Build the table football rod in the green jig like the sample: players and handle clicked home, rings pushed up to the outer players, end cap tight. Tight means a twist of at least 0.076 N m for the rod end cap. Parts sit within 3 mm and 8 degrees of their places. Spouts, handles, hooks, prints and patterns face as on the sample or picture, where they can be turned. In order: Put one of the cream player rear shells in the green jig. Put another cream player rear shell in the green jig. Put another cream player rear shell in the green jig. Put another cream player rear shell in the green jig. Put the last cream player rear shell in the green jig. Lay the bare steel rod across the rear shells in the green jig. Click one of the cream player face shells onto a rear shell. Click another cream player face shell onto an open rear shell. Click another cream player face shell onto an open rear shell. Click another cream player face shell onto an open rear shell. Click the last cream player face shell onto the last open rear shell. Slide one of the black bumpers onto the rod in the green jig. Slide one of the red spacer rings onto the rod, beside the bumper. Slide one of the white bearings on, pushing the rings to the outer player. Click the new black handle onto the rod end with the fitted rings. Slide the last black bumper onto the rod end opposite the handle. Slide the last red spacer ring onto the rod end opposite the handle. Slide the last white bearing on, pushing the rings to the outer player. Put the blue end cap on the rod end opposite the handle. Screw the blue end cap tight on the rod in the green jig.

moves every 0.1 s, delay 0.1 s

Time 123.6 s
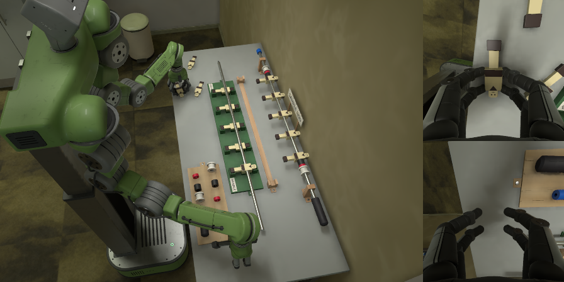C555 R517782324499600499484501599038t519473646i518526646m482527646r482473646e448736354 L453804537500600500594500534024t519520645i518480645m482480645r482520645e414737471

L504468497500498500500
L522467487500489500500
L542476477500480500500
L554485470500475500500
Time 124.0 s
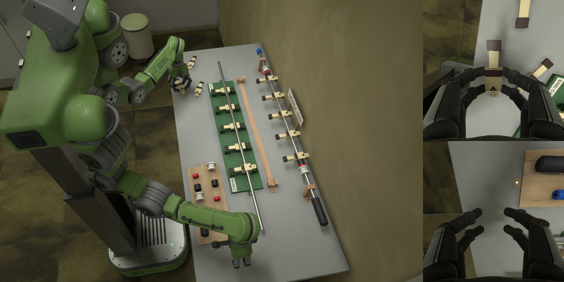C555 R517782324500600499484501599038t519473646i518526646m482527646r482473646e448736354 L457794535500600500592500540024t519520645i518480645m482480645r482520645e414735471

L558491468499473500500
L557495465499472500500
L555495462499471499500
L552495457499471499500
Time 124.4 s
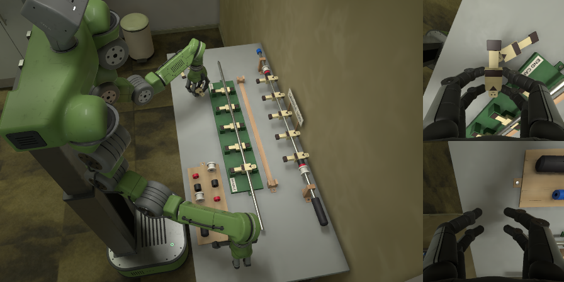C555 R517782324499600499484501599038t519473646i518526646m482527646r482473646e448736354 L481790522499600500570500572024t519520645i518480645m482480645r482520645e422735473

L548494454500472499500
L544495450500472499500
L541495447499471499500
L538495444499472499500
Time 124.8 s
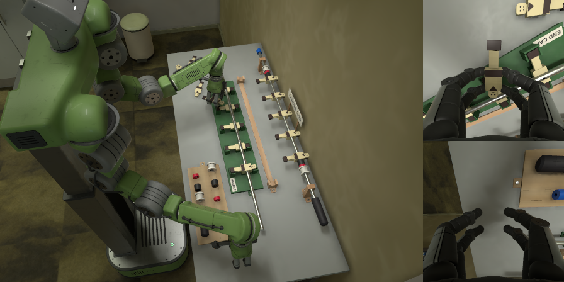C555 R517782324500600499484501599038t519473646i518526646m482527646r482473646e448736354 L502788503500600501535499594024t519520645i518480645m482480645r482520645e432736472

L535496444499473499500
L530498449499475499500
L525500457499479499500
L515502474499487499500
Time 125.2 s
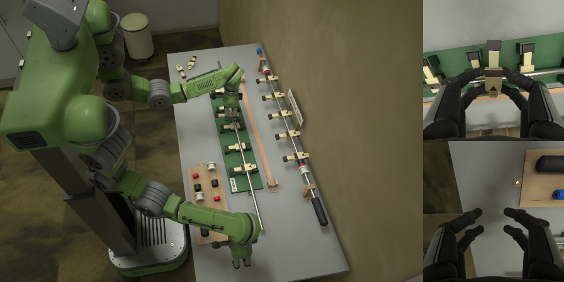C555 R517782324499600499484501599038t519473646i518526646m482527646r482473646e448736354 L518786480500600501496499600024t519520645i518480645m482480645r482520645e442737467

L505503491
L500502499
L499501501
hold
